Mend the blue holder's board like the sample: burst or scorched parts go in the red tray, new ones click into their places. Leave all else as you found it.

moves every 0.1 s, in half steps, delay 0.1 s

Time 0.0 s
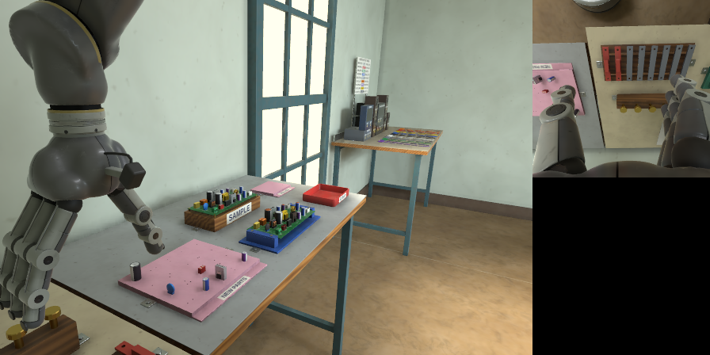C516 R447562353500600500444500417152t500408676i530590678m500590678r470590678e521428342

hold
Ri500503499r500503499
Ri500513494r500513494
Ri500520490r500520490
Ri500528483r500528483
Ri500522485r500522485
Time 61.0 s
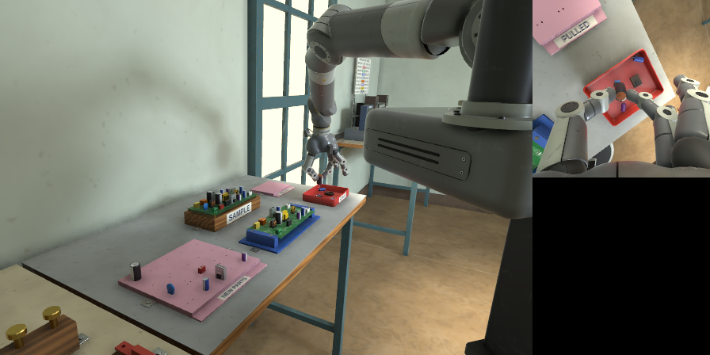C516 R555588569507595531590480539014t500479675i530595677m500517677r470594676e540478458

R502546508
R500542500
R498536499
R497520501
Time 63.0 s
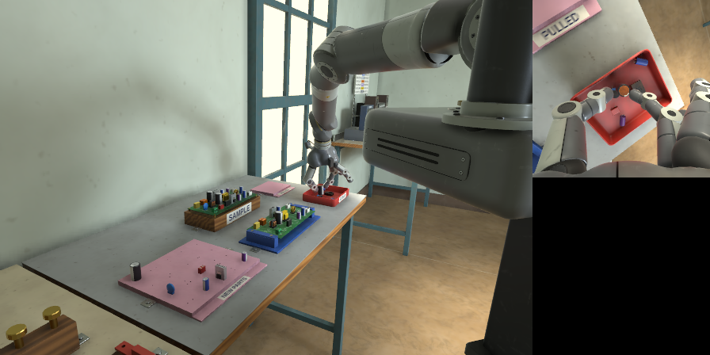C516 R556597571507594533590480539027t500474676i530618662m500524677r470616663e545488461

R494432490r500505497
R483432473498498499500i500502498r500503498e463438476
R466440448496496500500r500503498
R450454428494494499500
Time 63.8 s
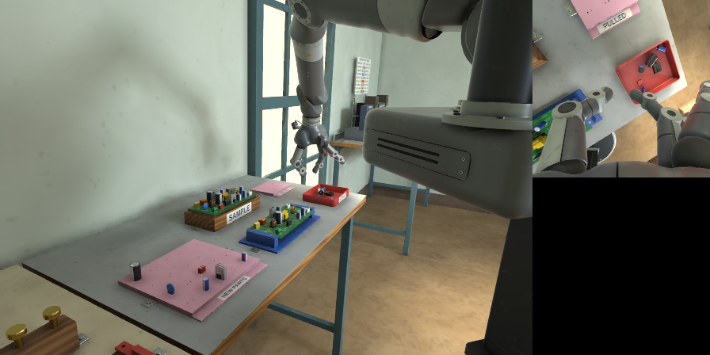C516 R540577548505596528587482546028t500473676i530625657m500525678r470624658e528460447

R434486402488490498500r500501499
R433486404486488497500
R433488404486486497500
R433488404486486497500e465474438
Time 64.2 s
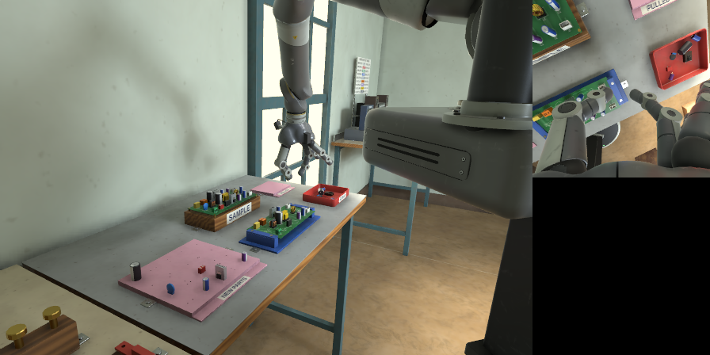C516 R525574526504598520582485555028t500473676i530625657m500525678r470625657e520449434

R434486402487486495500
R434486402485486494500
R433486404485486494500
R435486404485486494500
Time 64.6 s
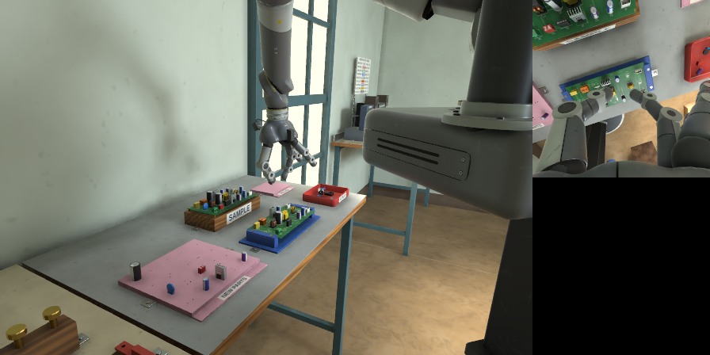C516 R511571504505599511575489565028t500473676i530625657m500525678r470625657e513443420

R434486404487486495500
R432486403487486495500
R433486404487486495500
R434488404488486493500
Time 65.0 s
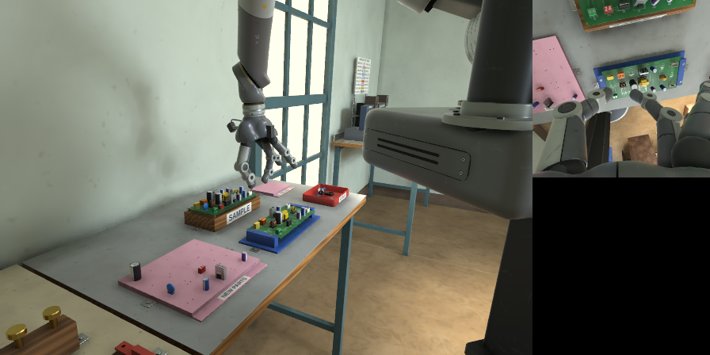C516 R498568485507600504568492572028t500473676i530625657m500525678r470625657e509438406

R434488404488486493500
R432486403488488493500e484500444
R433486404489488494500e484502444
R435488404489488494500
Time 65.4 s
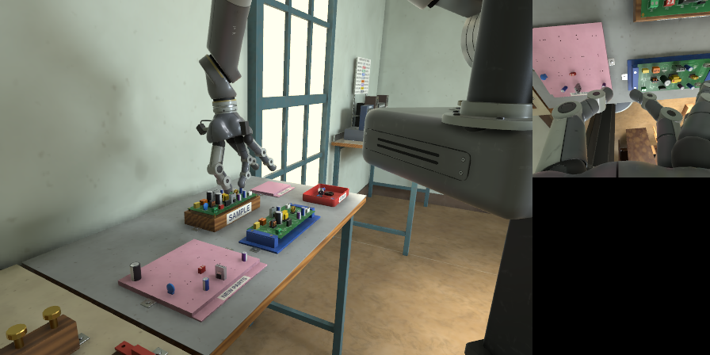C516 R481564461512599496560496580028t500473676i530625657m500525678r470625657e505436394

R433486404491490495500
R436486407491490495500
R442488413493492496500
R452492429495494497500
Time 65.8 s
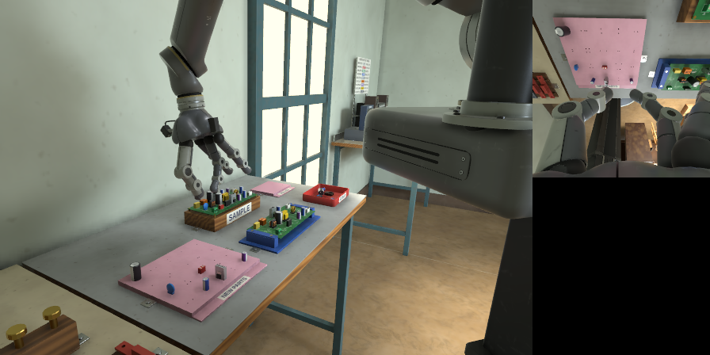C516 R467561440516598491553499585028t500473676i530625657m500525678r470625657e503436382

R465494450496496498500
R483496473
R494498490
hold
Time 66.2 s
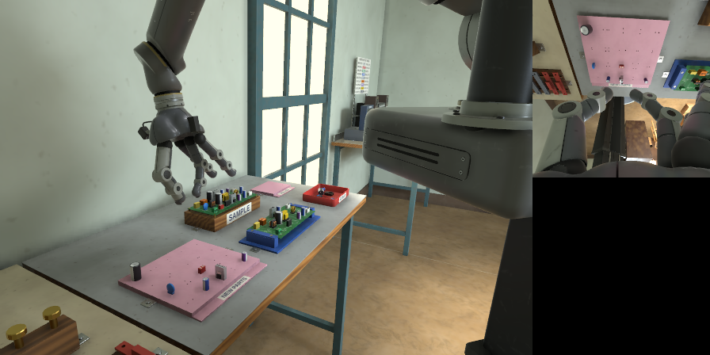C516 R460560430518598490551500586028t500473676i530625657m500525678r470625657e502437377

hold
R500476500t500505500m500495500
R501456498t500504499i500499501m500494498r500499501
R510464485502506501500t500511496i500495504m500484494r500494505
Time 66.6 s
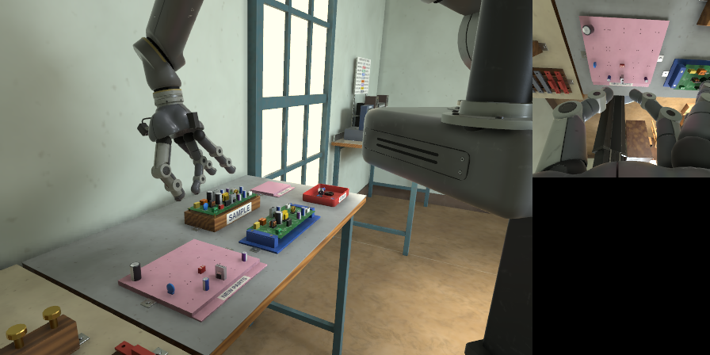C516 R460557430517598490551500586024t500475676i530625657m500523678r470625657e503435376

R521494468504516502500t500503499i500499500m500496499r500499500
R527544453508532506500t500507498i500496503m500490497r500496503e504498450
R531586446511546508500t500499501i500503498m500503502r500503497e493518437
R535604444516554508500t500497502i500503498m500505503r500503498
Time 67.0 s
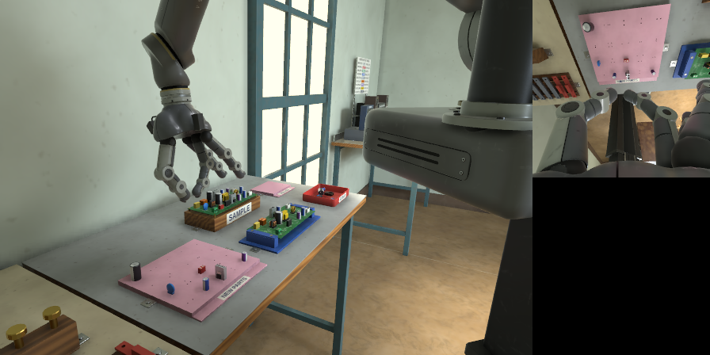C516 R464558424513599490562499578010t500481674i530622659m500514676r470622659e506431370

R533604447518558509500
R530596457517548507500
R522586467513536505500i500501499m500502500
R513574480508522502500
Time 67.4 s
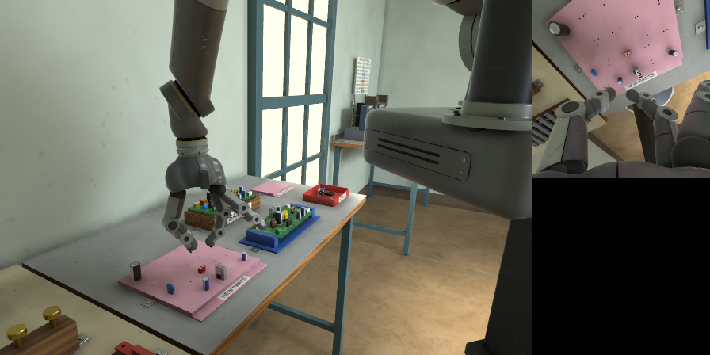C516 R471583412506600499589495545017t500479676i530623658m500519678r470625657e502440356

R506562489
R502548496502502501500
R501536498e488528501
R500518500e494516499
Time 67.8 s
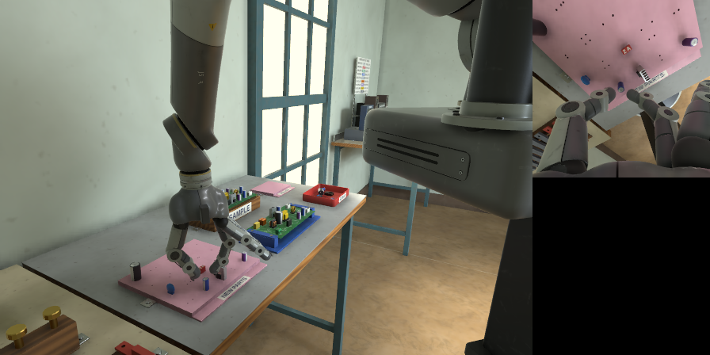C516 R472595410505600501592495538018t500478676i530623658m500519678r470625657e498449354

hold
hold
R503500499
hold
